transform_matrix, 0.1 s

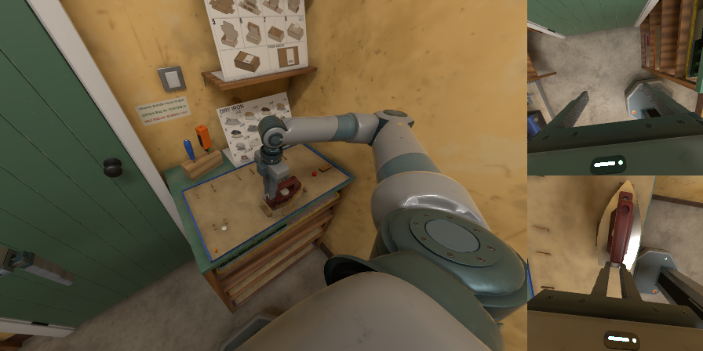R 459 -304 113, 0 0 -100, -100 1 0, 22. L 496 345 142, 0 0 -100, 0 -100 0, 128. Base. Head -34 44. Camera 123 -46 622, 59 -40 -70, -56 -83 0
right matrix: -0.012 -1.000 0.002 0.459 -1.000 0.012 -0.001 -0.304 0.001 -0.002 -1.000 0.113; gripper: 0.022
left matrix: 1.000 0.000 -0.002 0.496 0.000 -1.000 -0.001 0.345 -0.002 0.001 -1.000 0.142; gripper: 0.128
base: 0.000 0.000 0.000
head: -0.597 0.774

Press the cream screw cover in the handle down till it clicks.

right matrix: -0.012 -1.000 0.001 0.460 -1.000 0.012 -0.001 -0.303 0.001 -0.001 -1.000 0.107; gripper: 0.000
left matrix: 1.000 0.000 -0.004 0.496 0.000 -1.000 -0.001 0.345 -0.004 0.001 -1.000 0.142
